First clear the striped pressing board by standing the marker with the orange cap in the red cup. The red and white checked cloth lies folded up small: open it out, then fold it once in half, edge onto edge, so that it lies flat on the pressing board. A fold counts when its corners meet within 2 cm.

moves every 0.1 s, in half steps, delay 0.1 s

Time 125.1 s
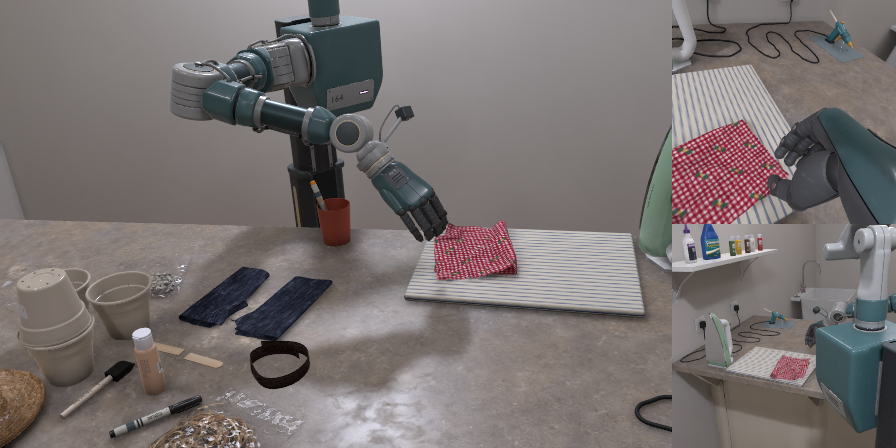C525 R536634540533593517546500411018t515530624i521564625m504563625r487564621l472566610e431571577

R536444544482498536500
R535448542483498534500
R534450540484500531500
R524462532489500523500
R516474523492500517500
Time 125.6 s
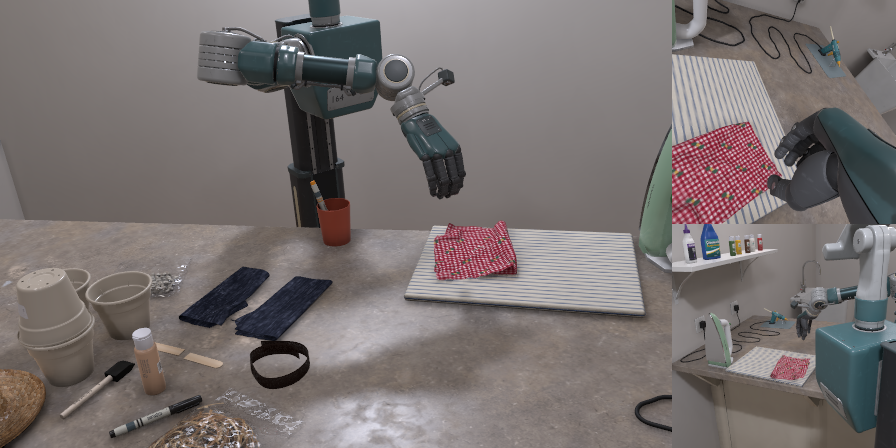C525 R542622549507600504547500411018t515530624i521564625m504563625r487564621l472566610e445560577

R507488512496500509500
hold
hold
hold
hold
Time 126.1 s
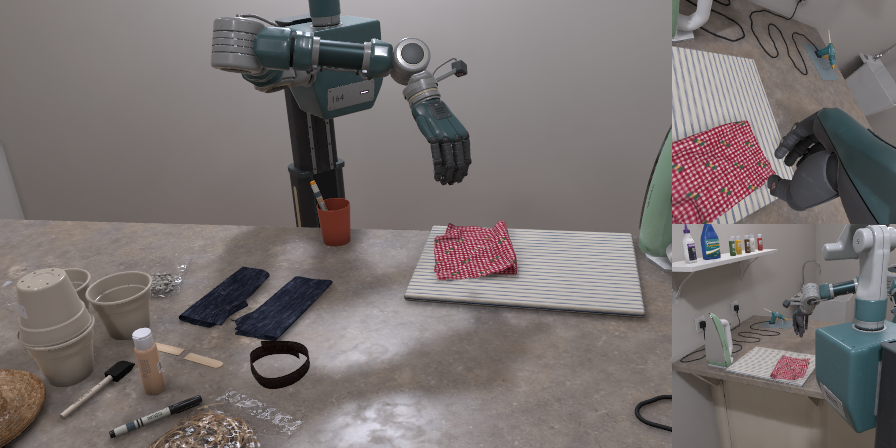C525 R544619551499600500546500411018t515530624i521564625m504563625r487564621l472566610e450556578

hold
R502498503
R504498502
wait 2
R500500504
hold
R500504507500502500500t500496501i500504501m500504500r500504500l500503500
R498510513500508500500e506496499
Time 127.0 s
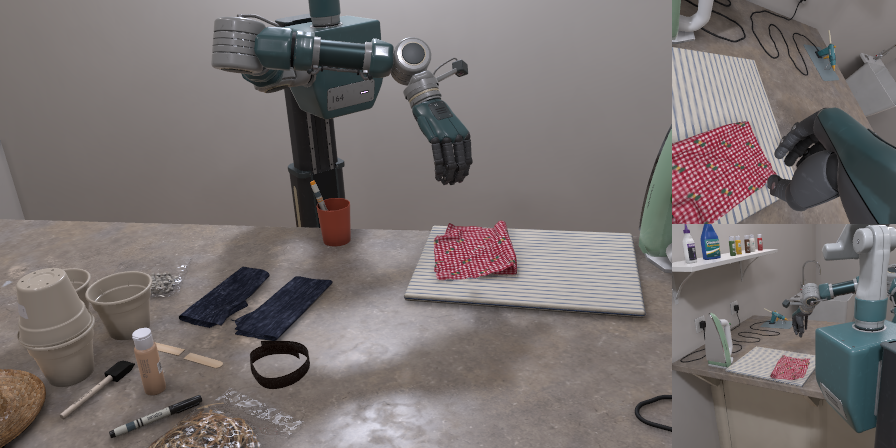C525 R545619551500600500547500411018t515530624i521564625m504563625r487564621l472566610e451556577

R497522523500518500500t500497500e513496499
R496534533498528501500
R493548542498536501500
R492552545498538501500
R492552545500540500500
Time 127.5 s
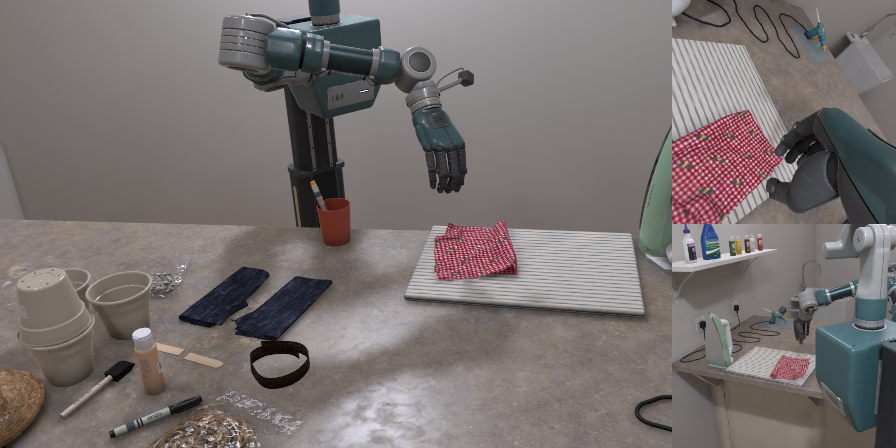C525 R544626557500600500530500405026t515526624i521568626m504567625r487568621l472569610e455556577

R492552545500540500500
R494550544500538500500
R494550544500536500500
R494542536500532500500
R496530528498524501500
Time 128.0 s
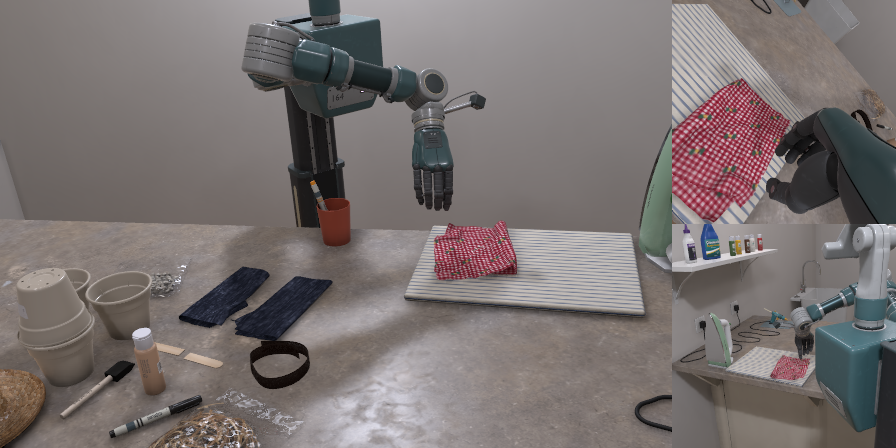C525 R541641568500600500493500400026t515526624i521568626m504567625r487568621l472569610e468563577

R497516518498514501500
R499506510500506500500
hold
R501498502
hold
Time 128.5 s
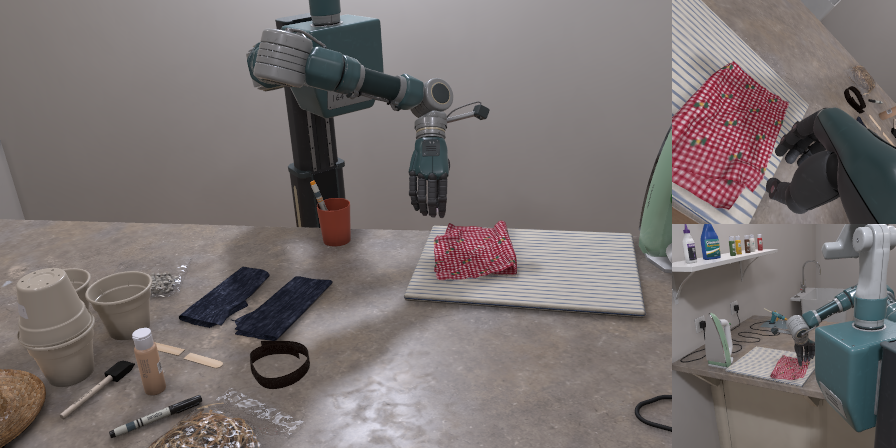C525 R541644571500600500484500401026t515526624i521568626m504567625r487568621l472569610e470564577

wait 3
R499498503
hold
hold
R501500502
R501502502500502500500t500498500i500502500m500503500r500502500l500503500
R500514500500508500500t500496500i500504500m500505500r500504500l500505500
R499530498498514501500
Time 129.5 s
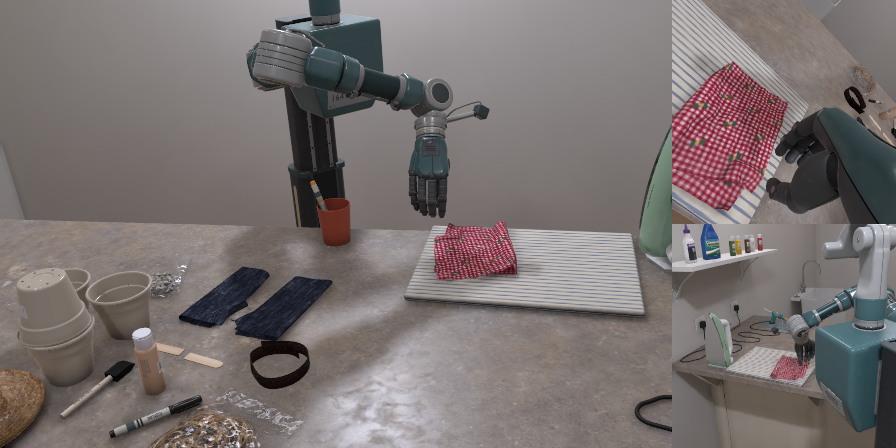C525 R541644571500600500484500401027t515526624i521568626m504568625r487569621l472570610e470564577

R497550495498522501500
R496562493498526501500
R498558497498518501500
R500542500498508501500
R499522503
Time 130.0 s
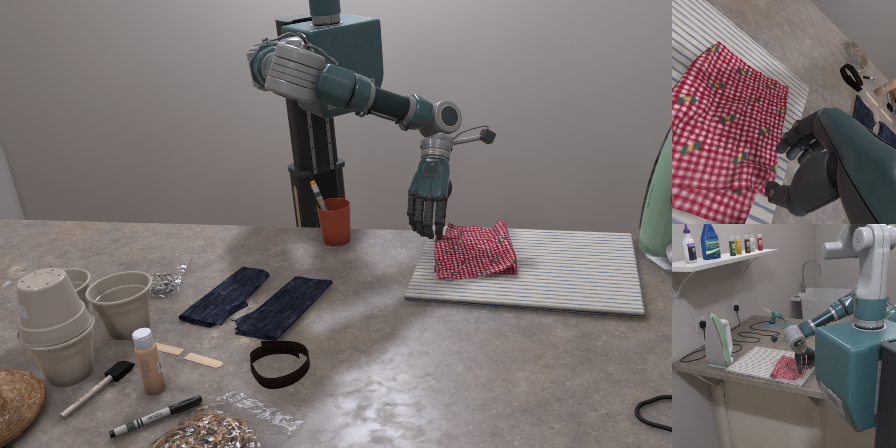C525 R540656569499600499468499405034t515522624i521571626m504572625r487572621l472574610e476572576

R499512503
hold
hold
Ri501500499
Rt500503500i501495499m500497500r500498500l500498500
Rt500505500m500495500r500496500l500495500
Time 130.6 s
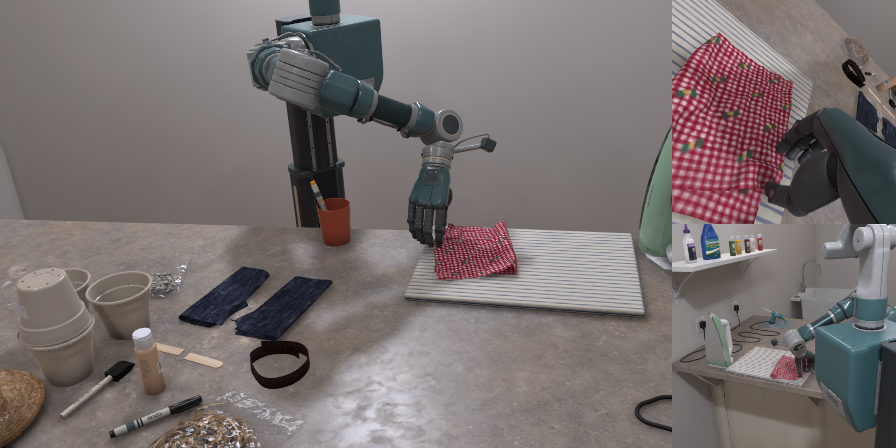C525 R540659569500600499467499406034t515522624i521571626m504572625r487572621l472574610e477574576

Ri500496500m500495500r500496500
Rt500505500i499497501m500494500r500496500l500495500
Rt500505500i500497501m500494500r500496500l500494500
Rt501506500i500495500m500494500r500496500l500494500
Rt501506500i500493500m500494500r500496500l500494500
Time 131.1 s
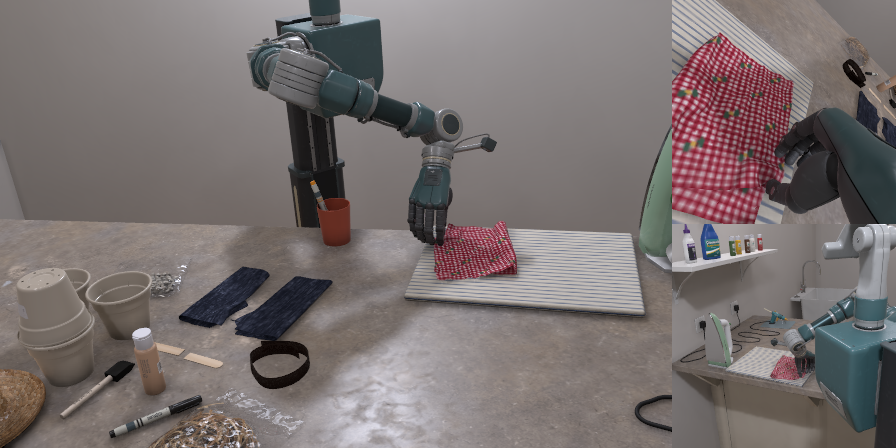C525 R540659569500600499467499406024t514525625i521565626m504563626r487566621l472567610e476574576

R499504503t500506500i500493500m500494500r500496500l500494500
Rt500507500i500494500m500494500r500496500l500494500
Rt500508499i500493499m500494499r500496500l500494500
Rt501509499i500493499m500494499r500495500l500494500
Rt501509499i500494500m500494500r500495500l500494499
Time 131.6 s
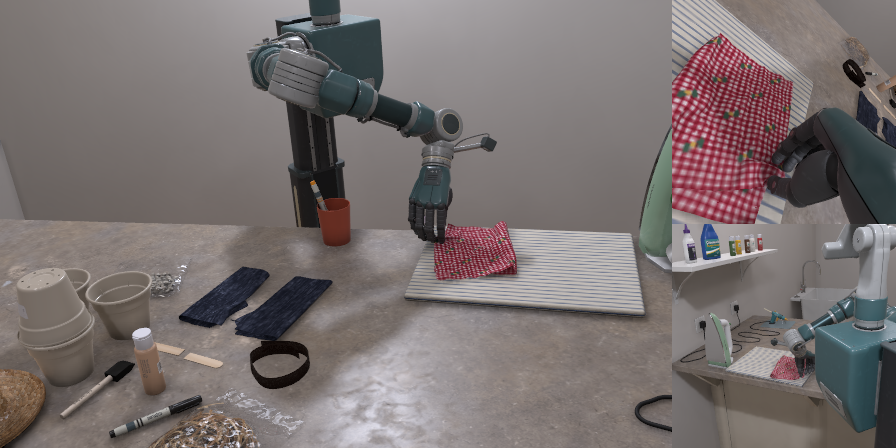C525 R540659569500600499467499406007t514531625i521554625m504553625r487559621l472556610e476574576

Rt501508499i500495499r500495500l500494499
Rt501508499i500495499m500496500r500495500
Rt500508499r500495500
Rt500508499r500495500
Rt501507499i499499500r500495500
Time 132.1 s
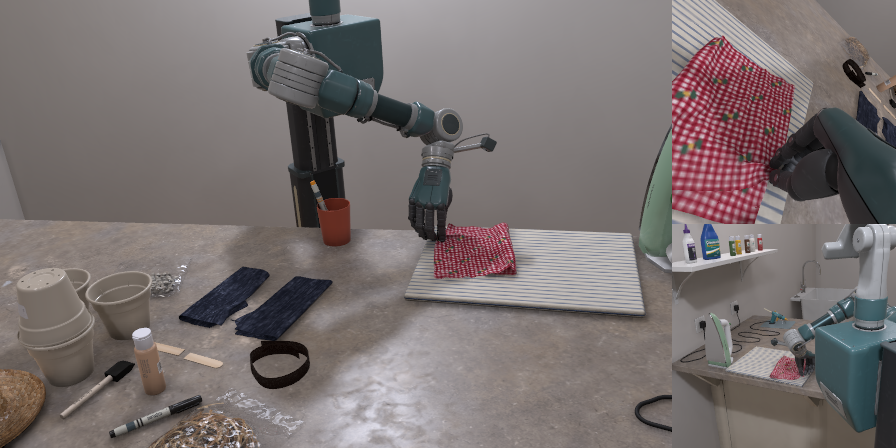C525 R540659569500600499467499406000t515536625i522549625m503547625r487552622l472549609e476574576

Rt501511497i499495498m501498499
Rt502515495i499493497m501497498
hold
Rt502516495
Ri499494498m500499500
hold
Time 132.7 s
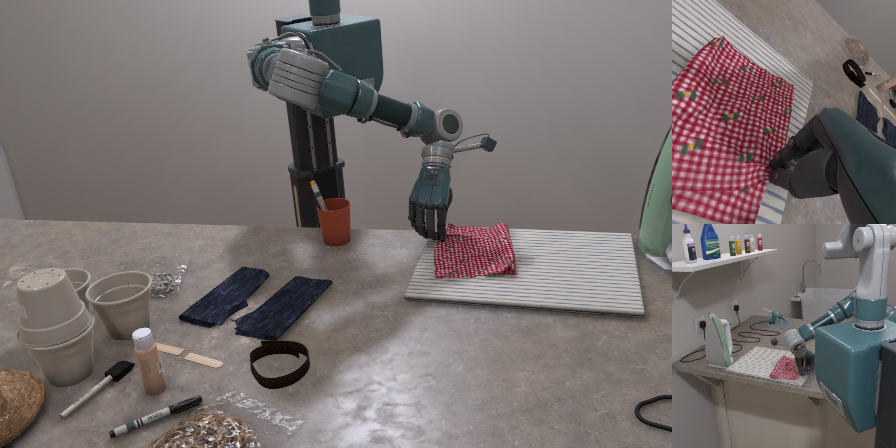C525 R540659569500600499467499406000t514537626i521548625m504545624r487547622l472549609e476574576

R499496503
R499488503
R499480503
R499476503i499492497
hold
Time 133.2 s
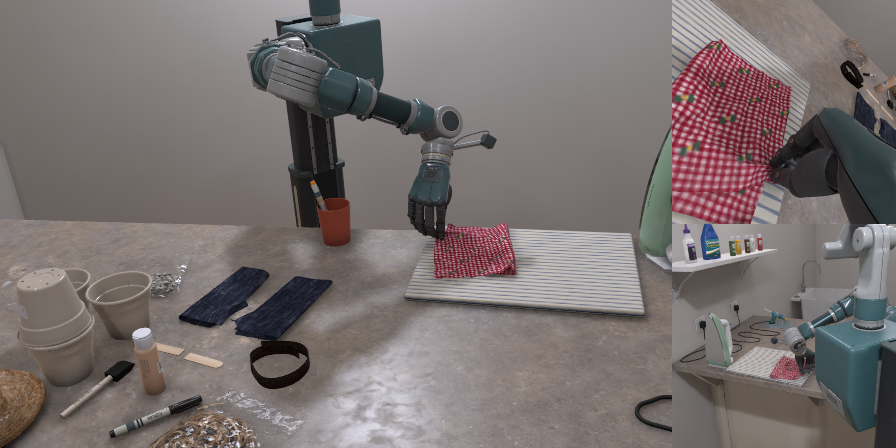C525 R540656569500600499467499406000t514539625i521550626m504545625r487547622l472549609e476572576

R502492503
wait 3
R499500503
hold
hold
R502500503
R503500505500502500500
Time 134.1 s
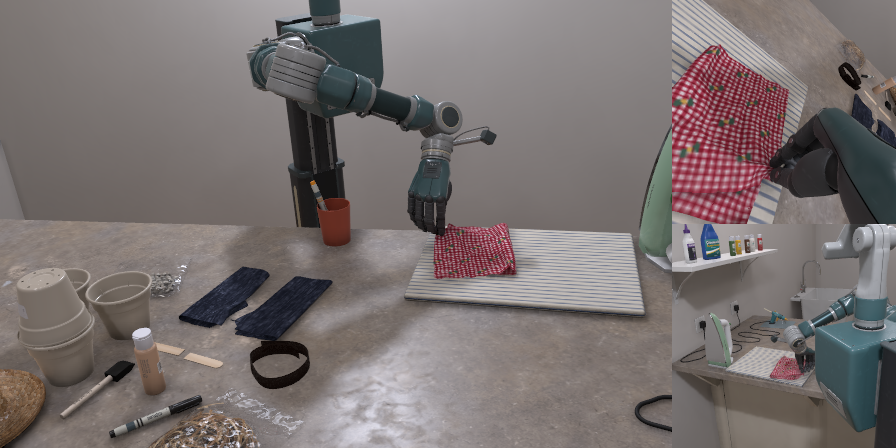C525 R540655569499600499467499406000t514539625i522550626m504545625r487547622l472549609e476572576

R507498507500504500500
R511498510500508500500
R513498511500508500500
R514498512500510500500
R514498512500510500500
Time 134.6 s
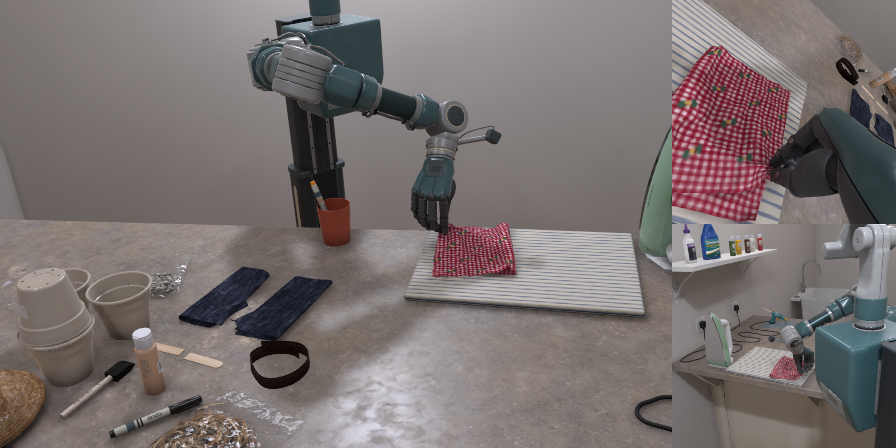C525 R542655570499600499462499407000t514539625i522550626m504545625r487547622l472549609e478572577

R516500514500510500500
R514498512500510500500
R512498512500510500500
R511498510
R507500507500504500500
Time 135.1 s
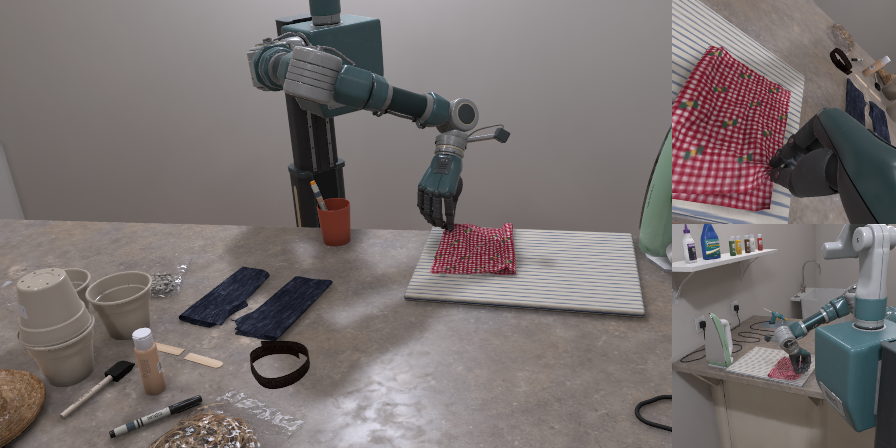C525 R546655573500600500454499411000t514539625i522550626m504545625r487547622l472549609e484574579

hold
R502500503
hold
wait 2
R500502504497496499500t503523491i498487495m500496498
R501508506497492499500t505536482i497480491m501493496
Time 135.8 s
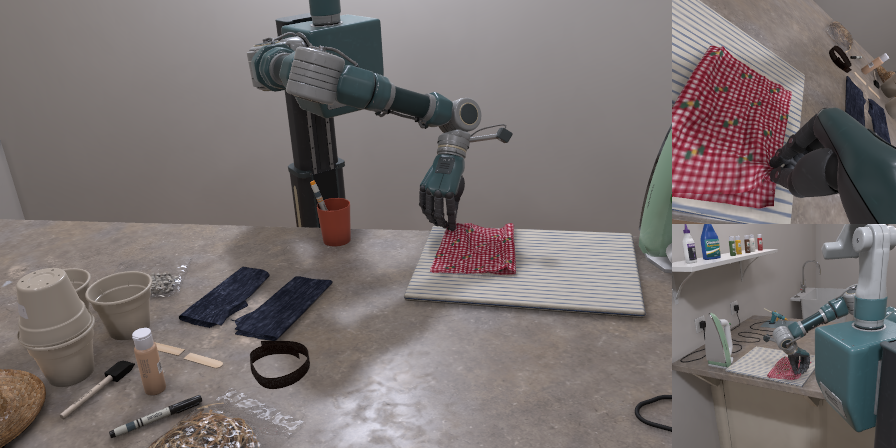C525 R546655573500600500453500412000t515539625i522550626m504545625r487547622l472549609e484574579

R501512506500488500500t506541476i496476488m501491494
R504514507500486500500
R503514505500488500500
R503512505500492500500t506539477
hold
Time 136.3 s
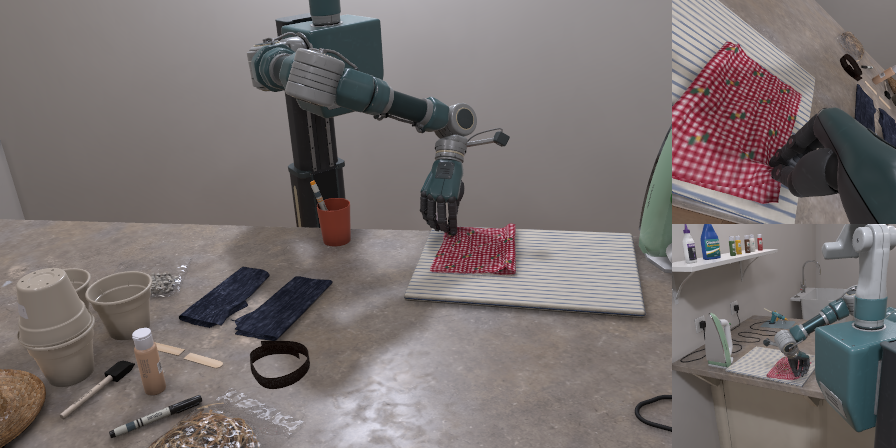C525 R547658574500600499462499407000t515542624i522550625m505544624r487547622l472549609e484575579

R500504504
hold
Rt506538478
R500500504t504529485i497483492m500497497r500503500l500502501
R502500508t502514495i498493497m499502500r500504500l500503500
R503502510t501496500i499508501m499511502r500510501l501507500
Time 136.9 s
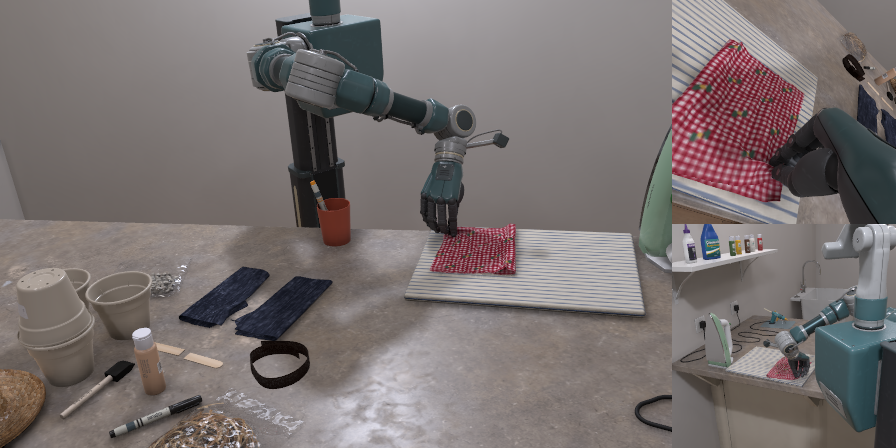C525 R547659574500600499463499407000t514542624i522551626m505545624r487548621l472550609e484576579

R503502510t501499500i499501499m499506501r500504500l500504500
R503502510t501493500i499507499m500509501r501507500l500508500
R503502510t501496500i500502499m500503500r500502500l500503500
R503500510t500492500i500508499m500508500r500507500l500507500
R502500511t500496500i500505499m500504500r500503500l500503500
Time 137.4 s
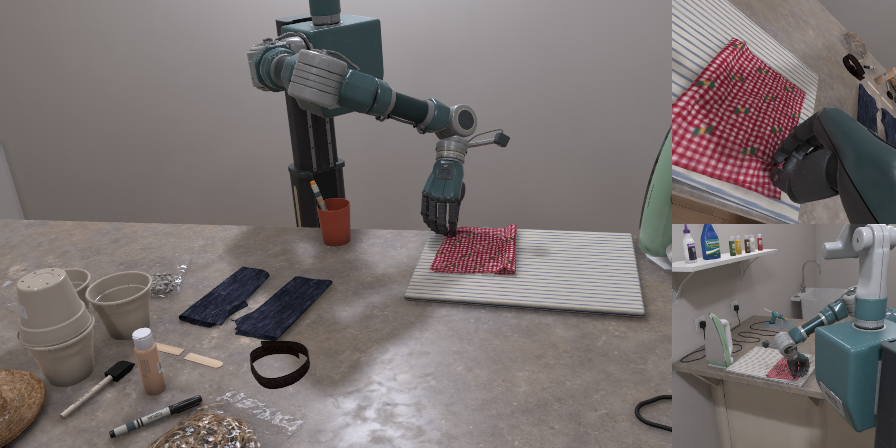C525 R548659576500600499463499407006t515536624i521559625m504557625r487558622l473560609e485576579

R502500511t500490501i500510499m500508500r500507500l500508500
R503500510t500487500i500508500m500509500r500509500l500509500
Rt500486500i500505501
Rt500489500
R500494504
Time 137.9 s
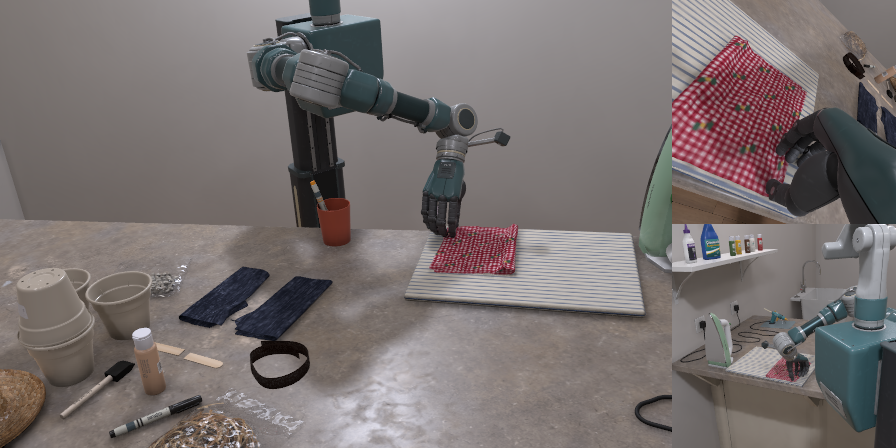C525 R548659577500600499463499407032t515522624i521569625m504568625r487569622l473570609e486576579

R500486504t500499500i500501500m500499500r500498500l500499500
R502472503t501513498i500497499m500497499r500495500l500495500
R502462503t502524495i500492498m500495498
R500456500500496500500t502526493i500489497m500494498
R500454496500490500500t499492502i500504501m500504501r500505500l500505500e483464499
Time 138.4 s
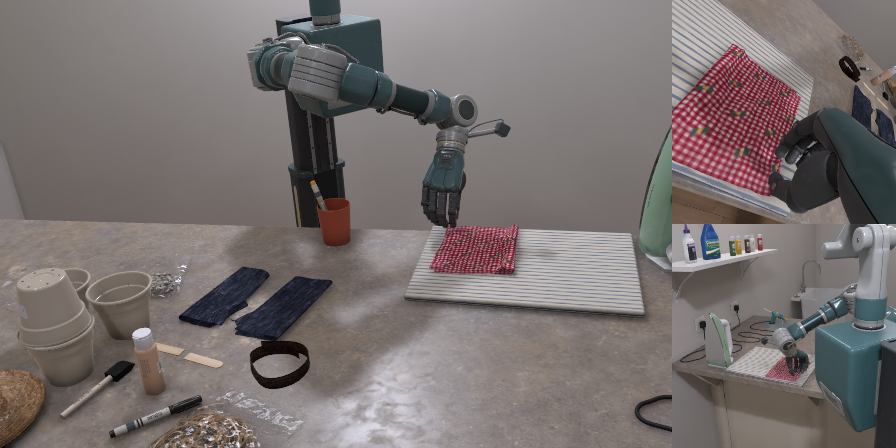C525 R548652578500600499464499407006t517541620i521561623m504563623r487564622l473566609e485572579

R502452487500480500500
R503454482500470500500
R500456477500464500500
R498456473500462500500
R499456472500462500500
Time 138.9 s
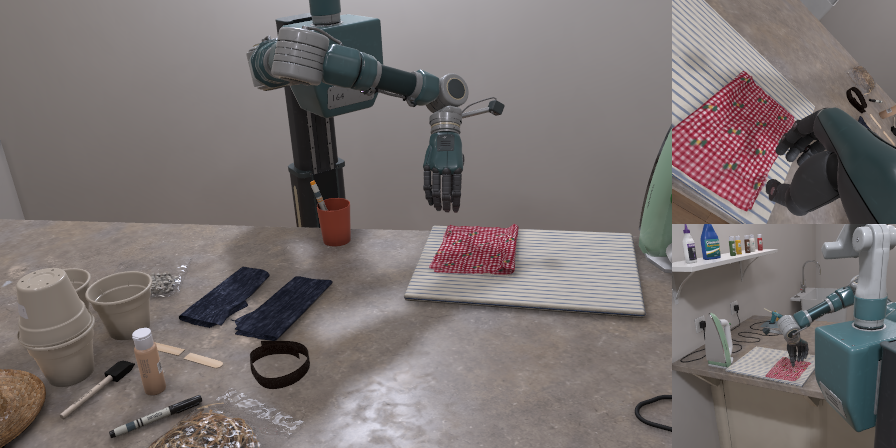C525 R548640572500600499489499401030t515524624i521569625m504569625r487570622l473571609e476563578

R500456474500462500500
R502456473500462500500
R501456471500460500500
R499456472500460500500
R499454472499460498500
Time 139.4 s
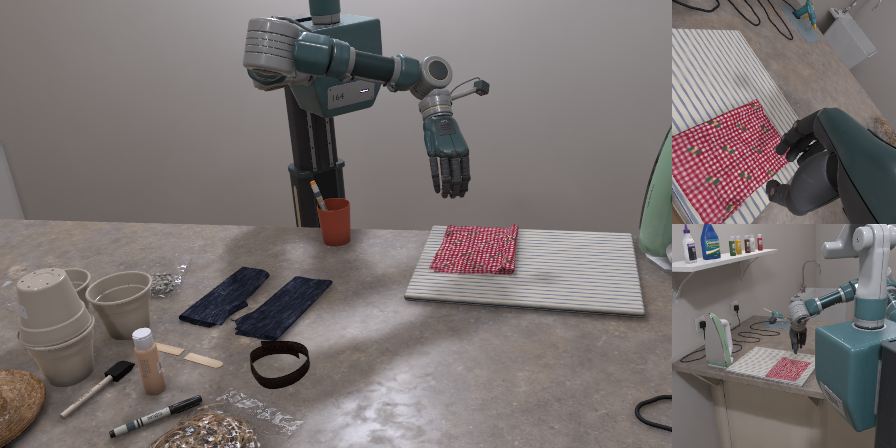C525 R548631565500600500520500402030t515524624i521569625m504569625r487570622l473571609e465558577

R499456472499460498500
R499456472500462500500
R500458474500464500500
R503460477500466500500
R501470483500472500500
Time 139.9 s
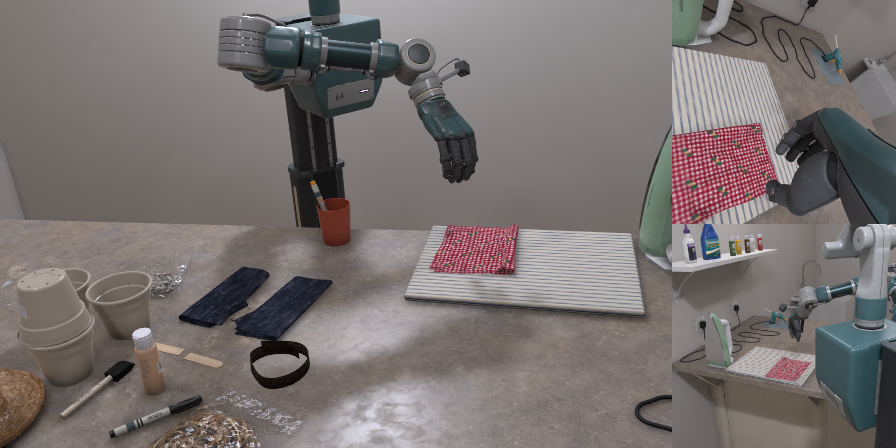C525 R548620558500600499551499414030t515524624i521569625m504569625r487570622l473571609e453556577

R501478490500482500500
R500490496500492500500
hold
hold
hold
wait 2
